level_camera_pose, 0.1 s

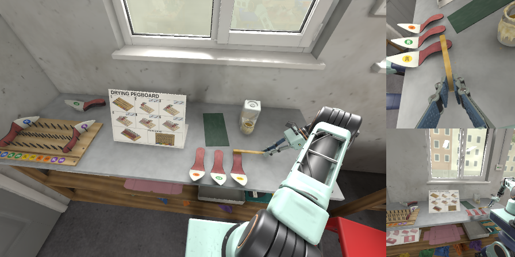R 393 719 461, -71 70 -9, 10 22 97, 13. Base. Head 6 49. Camera 758, 0 75 66, 100 0 0
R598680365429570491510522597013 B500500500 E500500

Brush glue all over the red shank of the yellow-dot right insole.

R599681369429570492510521597009 E499500
